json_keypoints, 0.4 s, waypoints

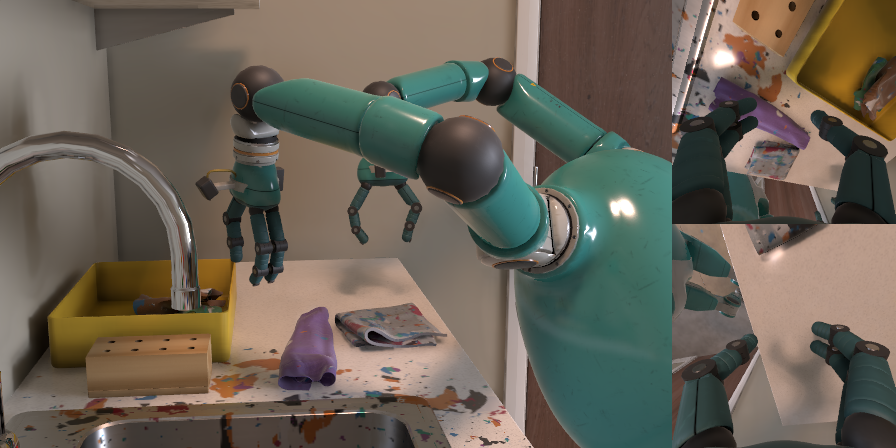R 384 126 121, -10 8 -99, 82 57 -4, 59, tips 0 -39 146, 12 38 146, -12 38 146. L 336 516 150, 17 -7 -98, 94 -29 18, 59, tips 0 39 145, 12 -38 147, -12 -37 147. Base. Camera -451 1310 412, 61 -77 -18, -78 -62 -1
{"right": {"points": [395.7, 116.9, 240.1, 351.0, 103.4, 122.6, 416.0, 148.8, 119.5], "thumb": [0.0, -38.6, 145.5], "index": [11.5, 38.0, 146.3], "middle": [-11.5, 37.7, 146.3]}, "left": {"points": [315.4, 523.7, 267.9, 373.2, 504.0, 157.3, 298.8, 527.3, 142.7], "thumb": [0.0, 38.9, 145.1], "index": [11.5, -37.6, 146.7], "middle": [-11.5, -37.4, 146.5]}, "base": [0.0, 0.0, 0.000]}

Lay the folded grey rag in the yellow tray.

{"right": {"points": [378.2, 145.5, 232.3, 326.9, 144.7, 116.7, 402.5, 170.0, 110.6], "thumb": [0.0, -38.9, 145.5], "index": [11.5, 38.4, 146.4], "middle": [-11.5, 38.0, 146.3]}, "left": {"points": [288.0, 524.0, 267.2, 341.8, 512.9, 153.3, 263.9, 527.7, 143.1], "thumb": [0.0, 39.2, 145.1], "index": [11.5, -38.0, 146.7], "middle": [-11.5, -37.6, 146.6]}}
